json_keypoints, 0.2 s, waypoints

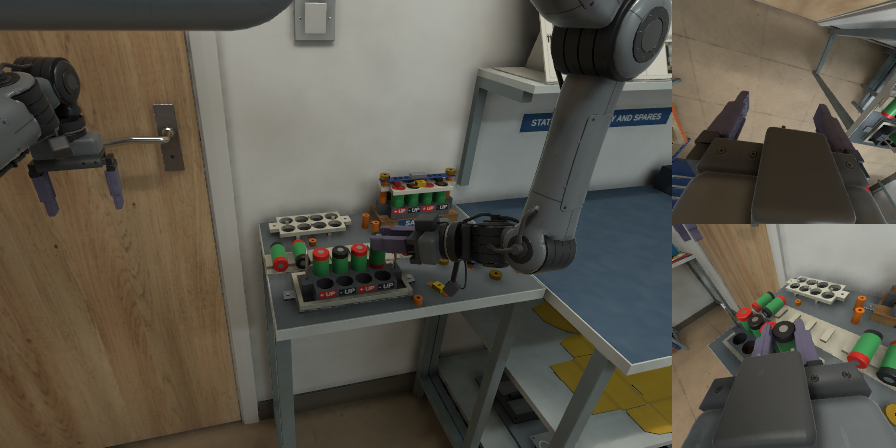R 278 -371 100, 72 64 -28, 66 -75 0, 31. L 418 146 174, 0 0 -100, 0 -100 0, 94. Base. Camera -325 -77 507, 83 -27 -49, -30 -95 2
{"right": {"points": [192.0, -446.8, 133.5, 261.5, -351.4, 100.1, 295.2, -389.6, 99.9]}, "left": {"points": [418.4, 146.0, 293.7, 418.4, 89.0, 173.6, 418.5, 203.0, 173.7]}, "base": [0.0, 0.0, 0.000]}

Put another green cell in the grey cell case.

{"right": {"points": [191.8, -446.6, 118.7, 271.7, -362.9, 85.3, 284.9, -378.0, 85.2]}, "base": [-0.2, -0.2, 0.000]}
